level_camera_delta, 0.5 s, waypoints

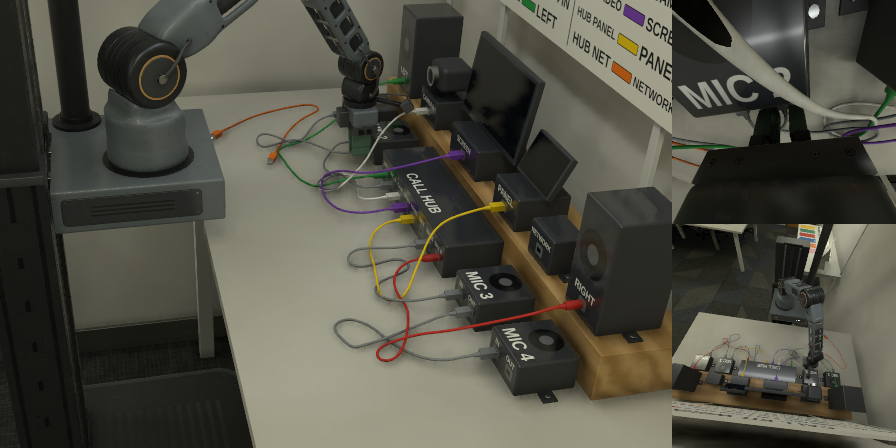R 86 854 1745, 4 100 0, 24 -1 -97, 14. Base. Camera 889, 2 51 86, 100 -4 0

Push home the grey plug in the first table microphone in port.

R498495500501500496511 B500500499
